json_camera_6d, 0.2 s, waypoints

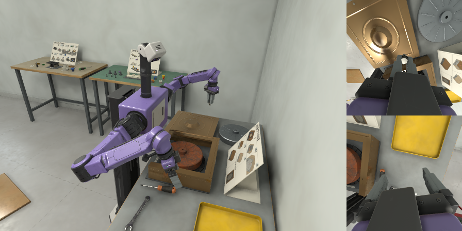R 14 255 935, 34 81 48, 10 47 -88, 94. L 271 -103 1622, -4 88 48, 66 38 -65, 16. Base. Camera 941, 3 -88 -47
{"right": {"position": [0.014, 0.255, 0.935], "rotation": [0.936, -0.343, -0.076, 0.102, 0.473, -0.875], "gripper": 0.094}, "left": {"position": [0.271, -0.103, 1.622], "rotation": [0.752, -0.288, 0.593, 0.659, 0.380, -0.650], "gripper": 0.016}, "base": [0.000, 0.000, 0.000]}

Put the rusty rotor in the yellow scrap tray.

{"right": {"position": [0.009, 0.253, 0.936], "rotation": [0.934, -0.348, -0.078, 0.102, 0.470, -0.877], "gripper": 0.094}, "left": {"position": [0.266, -0.106, 1.622], "rotation": [0.752, -0.292, 0.591, 0.659, 0.374, -0.653], "gripper": 0.000}, "base": [-0.001, 0.000, 0.001]}
